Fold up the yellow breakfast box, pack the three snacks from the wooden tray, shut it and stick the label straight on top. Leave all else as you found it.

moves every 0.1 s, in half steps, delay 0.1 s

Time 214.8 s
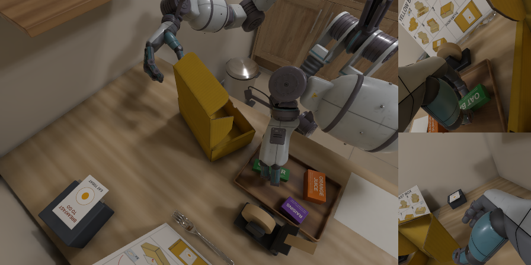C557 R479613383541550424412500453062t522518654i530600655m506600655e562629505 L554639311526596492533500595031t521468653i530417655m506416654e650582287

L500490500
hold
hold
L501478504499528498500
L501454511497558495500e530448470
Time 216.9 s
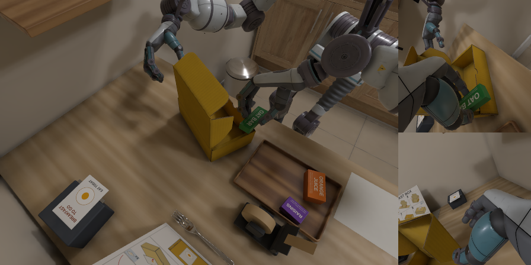C557 R479612383541550424412500453062t522518654i530600655m506600655e562629505 L541618345471591469573499431031t521468653i530417655m506417654e664552274

L439502548501544502500e418482500
L415504553502518501500
L403510558
L402512554504500495500
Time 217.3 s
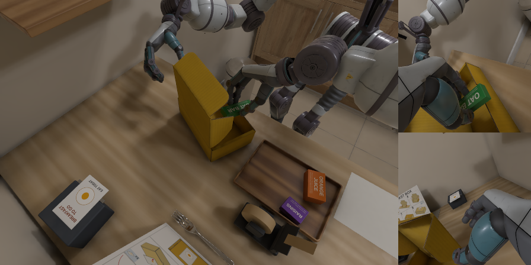C557 R479613383541550424412500453062t522518654i530600655m506600655e562629505 L529619355461590479547500412031t522468653i530417655m506417654e648549275

L417534539508500488500
L432558523510500482500
L458586506510500482500e443526529
L480596498509500486500e468532524
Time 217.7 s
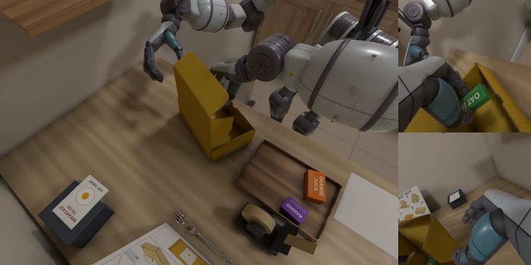C557 R479613383541550424412500453062t522518654i530600655m506600655e562629505 L512626364469594483547499412031t522468653i530417655m506417654e626555281

L495572496e488526513
L502538499e498518506
L501514498500500500500
L502512501
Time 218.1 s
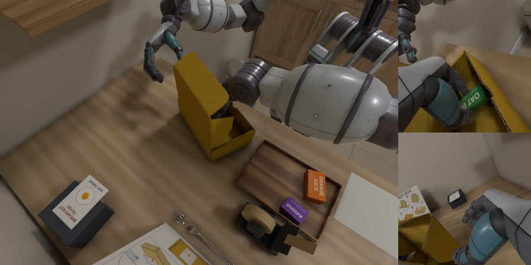C557 R479613383541550424412500453062t522518654i530600655m506600655e562629505 L509641364476596487547500412031t522468653i530417655m506417654e622560285

hold
hold
L500504500
hold
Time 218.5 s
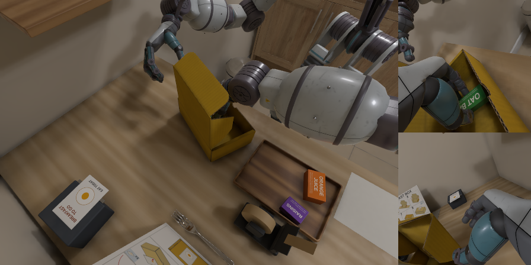C557 R479613383541550424412500453062t522518654i530600655m506600655e562629505 L509642364476596487547500412031t522468653i530417655m506417653e622561285

L500500500
hold
hold
hold
L500500500
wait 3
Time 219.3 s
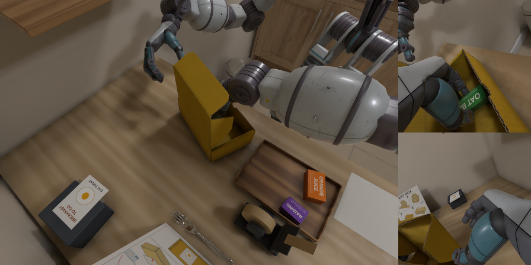C557 R479612383541550424412500453062t522518654i530600655m506600655e562629505 L509641364476596487547500412031t522468653i530417655m506417653e622561285

Li499507498
Lt501496499i500503499
Lt500501500i501500500m500499500
Li500499500
Li500499500
Lt500501500i500499500m500499500
Li500499500m500498500
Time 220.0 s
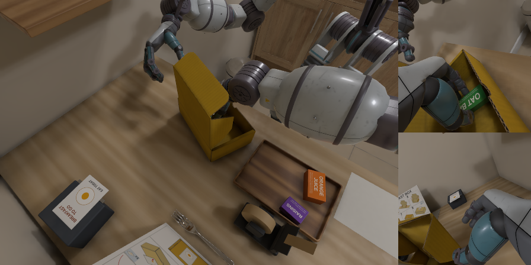C557 R479612383541550424412500453062t522518654i530600655m506600655e562629505 L509642364476596487547500412034t522470653i530415655m506416653e622560285

Lt500505500i500494500m500494500
Lt500506500i500493500m500493501
hold
Lt500502500m500497501
hold
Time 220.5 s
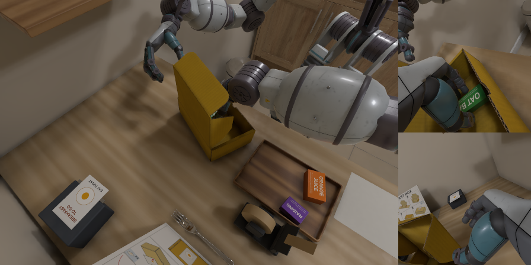C557 R479613383541550424412500453062t522518654i530600655m506600655e562629505 L509642364476596487547500412046t521475653i530408655m506409654e622561285

hold
hold
L509458505498500506500t500501500i499499500m500499500
L519418508495500511500t500505500i499496500m500495500
L536398505490500520500t500508500i500492500m500492500
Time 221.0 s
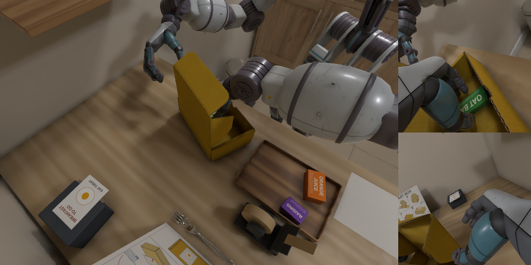C557 R479613383541550424412500453062t522518654i530600655m506600655e562629505 L510636364473595486547500412049t521476653i530407655m506407655e623560284

L553412497487500523500t500509500i500491500m500491500
L573440474490500518500e588472466
L587470454e602466466
L594488439t500502500e614464470
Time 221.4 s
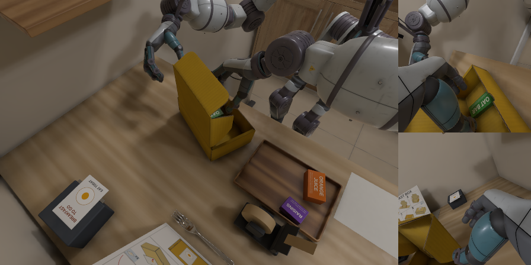C557 R479612383541550423412500453062t522518654i530600655m506600655e562629505 L522620362461590479547500412067t521486653i530398655m506398655e636554278

L592492432e616462477
L584496425e614460483
L576500417e612458488
L569502410e606458495
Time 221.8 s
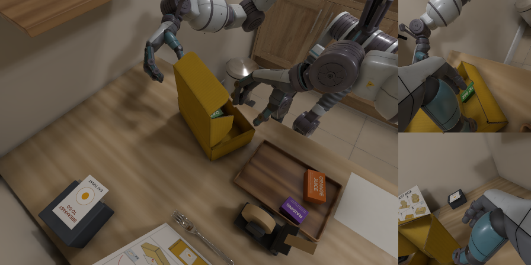C557 R479612383541550424412500453062t522518654i530600655m506600655e562629505 L540618347461590479547500412069t521487653i530398655m506397655e660546273

L566506407501496498500e602462500
L566522414502478494500e594476506
L568538420505458491500e586488512
L572542424507446490500
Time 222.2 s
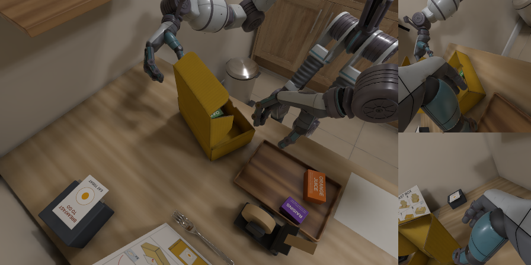C557 R479613383541550424412500453062t522518654i530600655m506600655e562629505 L554621329465591477556500417069t521487653i530398655m506397655e681539273

L576538423507444490500
L578528422509444492500
L579520420508444494500
L580512418508444494500
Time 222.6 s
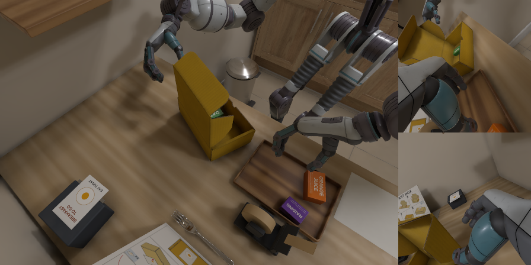C557 R479613383541550424412500453062t522518654i530600655m506600655e562629505 L571628313481594472584500445069t521487653i530398655m506397655e699536277

L574510422510448495500
L547504449507468498500
L519502481501488498500
hold
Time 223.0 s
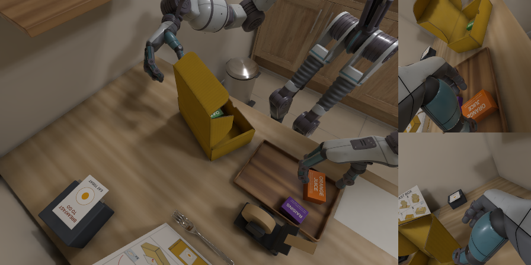C557 R479612383541550424412500453062t522518654i530600655m506600655e562629505 L584630300492596474596501472069t521487653i530398655m506397655e713530281

hold
L498500499500500500500
L500500500
L501518498500502500500
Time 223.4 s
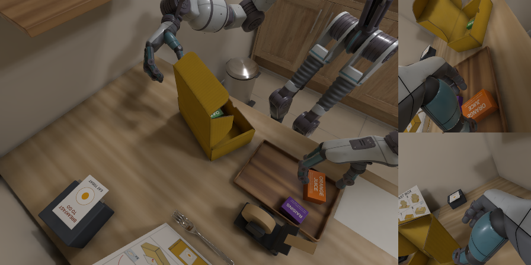C557 R479613383541550424412500453062t522518654i530600655m506600655e562629505 L583630300493596473596500472069t521487653i530398655m506397655e712530281

L499546498500504500500
L497560497500504500500
L496548499
L501526498500502500500
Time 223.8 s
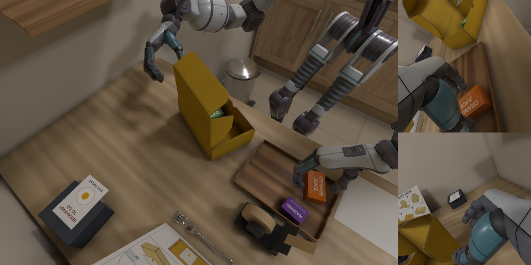C557 R479613383541550424412500453062t522518654i530600655m506600655e562629505 L583639299492596473595500470069t521487653i530398655m506397655e710532280

hold
hold
L499500502
hold
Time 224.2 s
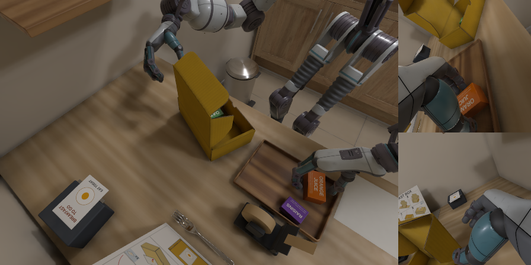C557 R479612383541550424412500453062t522518654i530600655m506600655e562629505 L583641299492596474595500469069t521487653i530398655m506397655e709534280

Lt500496500i500503500m500504500
Lt500493500i500506500m500507500
Lt500490500i500509500m500510500
Lt500489500i500510500m500510500
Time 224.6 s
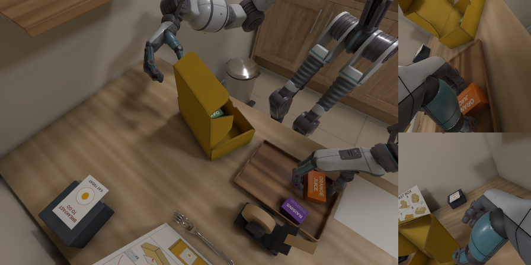C557 R479613383541550424412500453062t522518654i530600655m506600655e562629505 L583641299492596474595500469059t521482653i530402655m506403655e709534280

Lt500490500m500505500
Lt500502500i500506500m500505500
Lt500500499i500502499m500501499
Lt501496499i500504499m500502499
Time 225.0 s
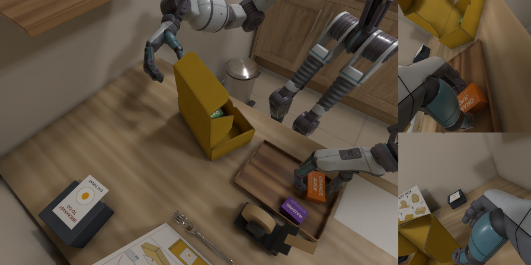C557 R479613383541550424412500453062t522518654i530600655m506600655e562629505 L583641299492596474595500469046t521477654i530410655m506410655e709534280

Lt501489498i500504499m500502499
Li500505499
Lt500490499i500507499m500504500
hold
Lm500504499
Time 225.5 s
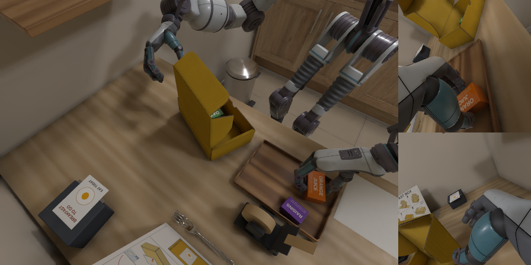C557 R479612383541550424412500453062t522518654i530600655m506600655e562629505 L583641299492596474595500469043t521475653i530411654m506411655e709534280

hold
L500490500
L500474500
L500468500
L500480500
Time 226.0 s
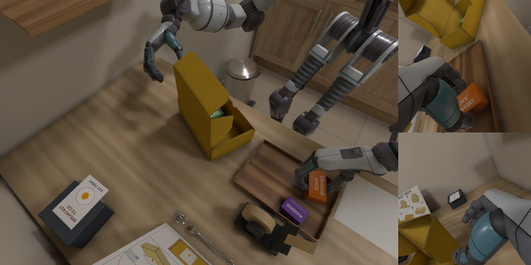C557 R479613383541550424412500453062t522518654i530600655m506600655e562629505 L583639299492596474595500469043t521475653i530412655m506411654e710533280

hold
hold
L485468514498512501500
L469436532495524503500
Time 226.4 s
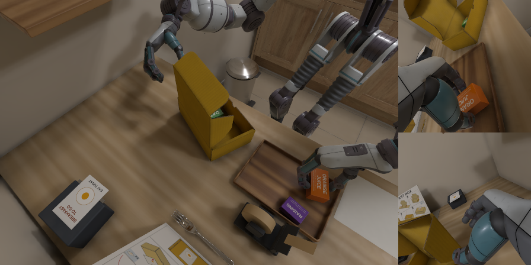C557 R479613383541550424412500453062t522518654i530600655m506600655e562629505 L583636299492596474595500469043t521475653i530412655m506411654e710532280

L452428554493530502500
L440446565495530503500e453514483
L432462571495530503500e436520478
L430468573495530503500e427522478
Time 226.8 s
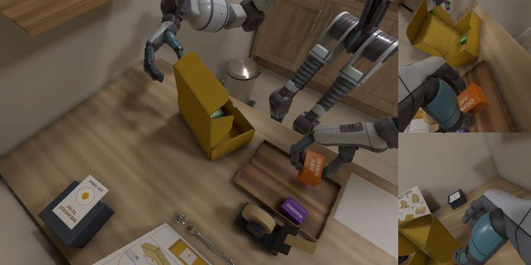C557 R479612383541550424412500453062t522518654i530600655m506600655e562629505 L574624309485595472588500452043t521475653i530412655m506412654e706533279

L430476577494530505500e419524479
L430482577494530505500e414528482
L430490579496530505500e410532485
L432492579496530505500e407528488
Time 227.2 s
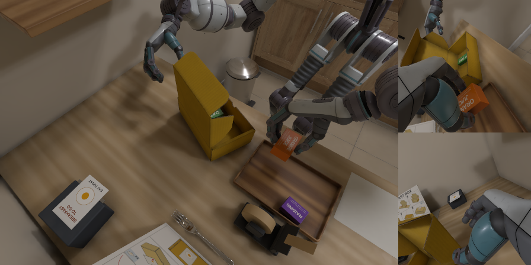C557 R479613383541550424412500453062t522518654i530600655m506600655e562629505 L559619324476593472575499434043t521475653i530412655m506412654e689538274

L434496580496530505500
L435498583496532507500
L435500583496532507500
L433500576498528506500
